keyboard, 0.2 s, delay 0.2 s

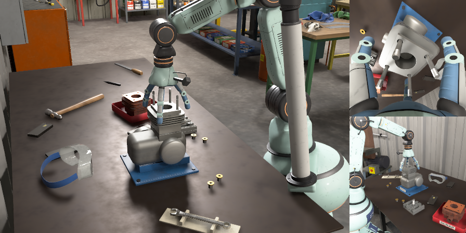R -36 509 1184, 0 100 1, -93 0 -37, 142, tips 0 -82 147, 71 41 147, -71 41 146. Base. Camera 711, 0 41 91, 100 0 0

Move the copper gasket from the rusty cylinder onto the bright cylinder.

> r16
